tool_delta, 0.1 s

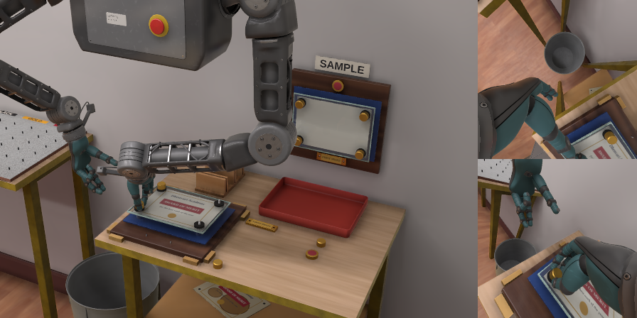R -257 952 1507, -1 100 1, 5 -1 100, 12, tips 11 34 123, 26 60 125, 4 62 124, -10 42 56. L -361 931 1618, 78 50 -37, 45 -87 -21, 96, tips 15 12 123, 24 -106 124, 6 -106 125, -10 -41 66. Base. Camera 1025, 1 47 88, 100 -1 0

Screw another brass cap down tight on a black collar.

R500502500501499506488t510535482i495484493m501483492r500501499 L501500500t500500500i500500501m500500500r500500500 B500500500
